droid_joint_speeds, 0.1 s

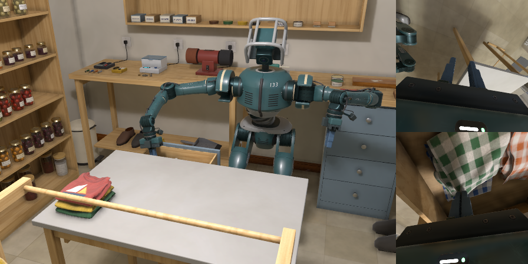R joints 54 80 -67 84 97 -65 1, 445 -490 732, 19 20 -96, -1 98 21, 2. L joints 97 81 -80 119 93 -89 -42, 410 350 923, 26 -8 -96, 95 19 24, 29. Torso joints 263. Base. Camera 1990 285 1661, -86 -30 -41, -32 95 -2

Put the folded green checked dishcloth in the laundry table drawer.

[-0.02, -0.01, 0.02, -0.13, 0.15, -0.02, -0.16, 1.00, 0.00, 0.00, 0.00, 0.00, 0.00, 0.00, 0.00, 0.74, 0.000, 0.000, 0.000, 0.00]
